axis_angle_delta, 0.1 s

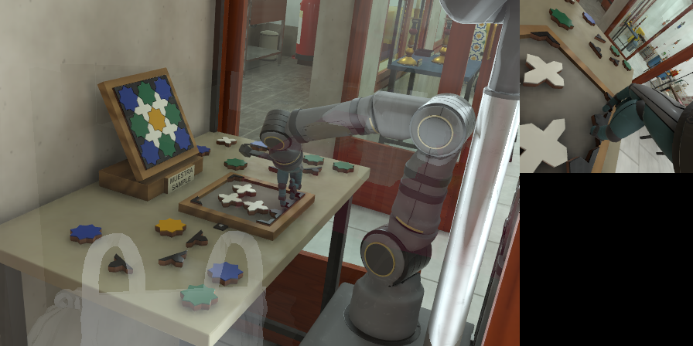R 330 -115 30, -1 0 -100, -4 -100 0, 21, tips 13 16 104, 13 61 106, 6 37 56. Base. Camera -79 933 533, 39 -84 -37, -89 -45 8

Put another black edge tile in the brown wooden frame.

position: 0.7 2.1 2.2; rotation: 0.12 -0.06 0.99 3.5; thumb: 0.0 0.1 0.0; index: 0.0 0.0 0.0; middle: -0.1 0.0 0.5
base: 0.0 0.0 0.0
